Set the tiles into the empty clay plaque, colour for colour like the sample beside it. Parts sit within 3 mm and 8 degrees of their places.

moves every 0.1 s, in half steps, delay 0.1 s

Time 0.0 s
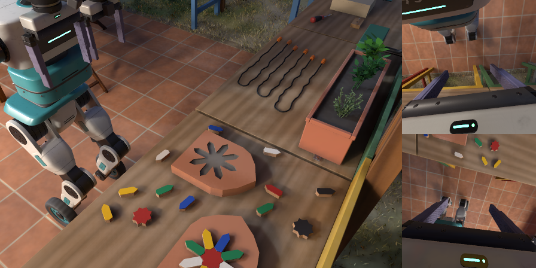C544 R414620430500600500450500413128e343568410 L423640498500600500550500587128e460592561

hold
B502500496
B509500487
B518500475
R502502496 B527499462
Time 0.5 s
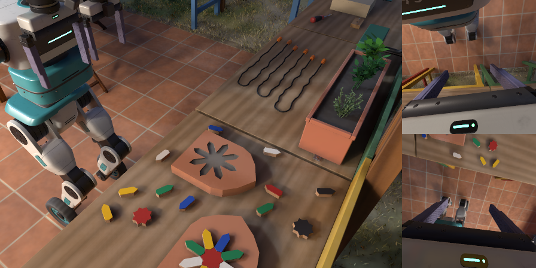C544 R413620427500600500448500415128e342568410 L424640495500600500552500585128e462592558

B534498451
B540498442
R498500498 B545498435
L500500498 B549497429
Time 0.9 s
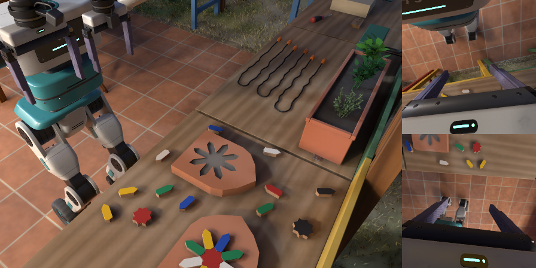C544 R411620409500600500435500424128e338568404 L433640474500600500565500576128e478592533

B551496426
B552496426
B550497428
B547497432
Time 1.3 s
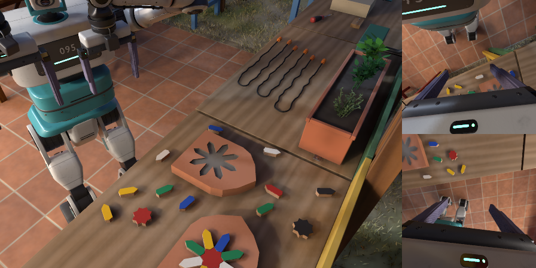C544 R403620384500600500420500441128e331568396 L439640442500600500580500559128e496592490

B543497437
B538498445
B531499455
B523499467
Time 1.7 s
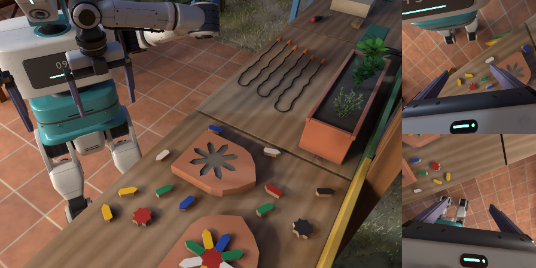C544 R392620366500600500410500457128e323568390 L438641417500600500590500543128e504592451

B514499479
R500500502 B506500491
R502500502
L502500502
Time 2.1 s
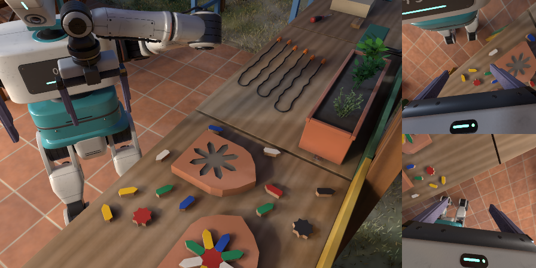C544 R388620361500600500408500462128e320568389 L437640409500600500592500538128e504592436

hold
hold
R500500500
hold
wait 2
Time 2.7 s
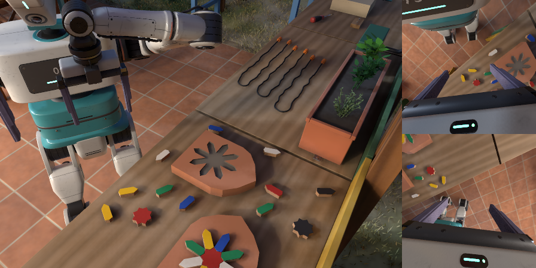C544 R388620361500600500408500461128e320568389 L437640410500600500592500539128e505592437

R490500505 L507504490500496500460
R479500512 L514508477500494500460
R466500522 L523516460500490500460
R456500529 L534524442500484500500
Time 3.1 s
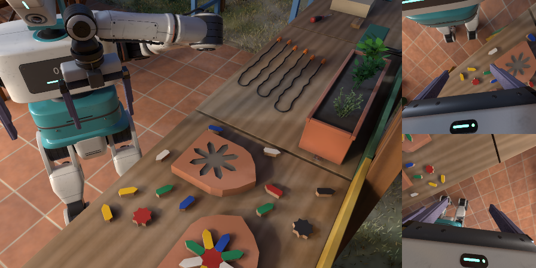C544 R385620363500600500408500462128e318568390 L439642406500600500591500542128e505593436

R452500530 L544538425500482500460
R452500530e451524506 L548548417498482500471e507530490
R452500528e454526504 L548558417498482500500e505530490
R452500528 L548566419498482500500
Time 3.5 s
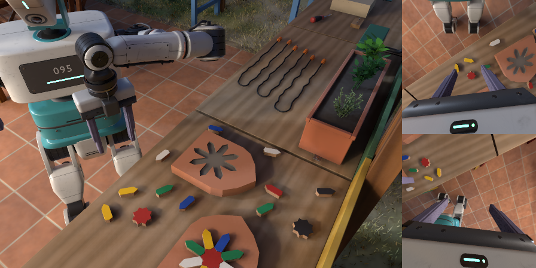C544 R375620370501600500408500461128e307572392 L449651389499600501584500554074e507599434

R462500523 L544576427498482498500
R477500514 L539584433498482498500
R490500505 L532592442498482500500
R498500502 L525596456498484500500
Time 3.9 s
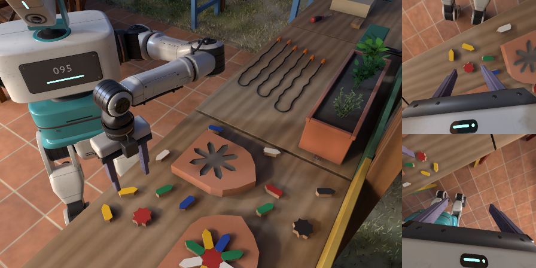C544 R367620374500600500408500462128e299576394 L458668374500600501576499565074e507608431

L516588471498484500500
L507570483498484500500
L503548492498488500500
L500528498498494500500
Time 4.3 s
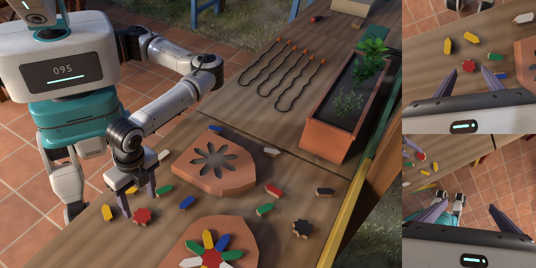C544 R367620374500600500408500461128e299576394 L461686368500600501568500574074e507617428

L500512500
L500504500
hold
hold
L500514500
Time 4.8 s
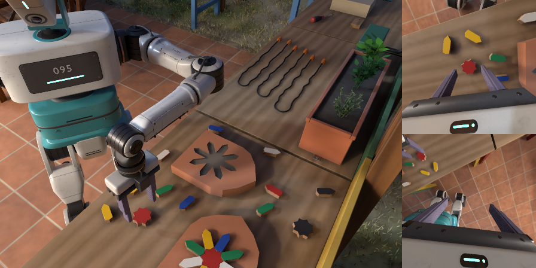C544 R367620374500600500408500461128e299576394 L461689368500600500567500575074e507619428

L500528500e498504498
L500536500e498506498
L500532500e498516496
L500526500e498516496
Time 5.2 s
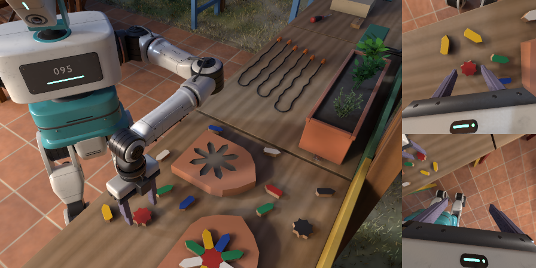C544 R367620374500600500408500461128e299577394 L462694368500600500567500575074e507620428

L500520500500500500470
L500512500
L500504500
L500502500
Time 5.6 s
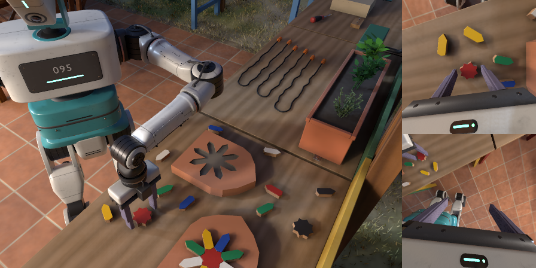C544 R367620374500600500408500461128e299576394 L462698368500600500567500575074e507623428

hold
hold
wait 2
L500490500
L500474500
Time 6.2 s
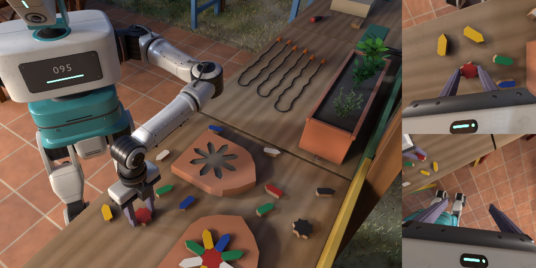C544 R367620374500600500408500461128e299576394 L462698368500600500567500575052e507623427

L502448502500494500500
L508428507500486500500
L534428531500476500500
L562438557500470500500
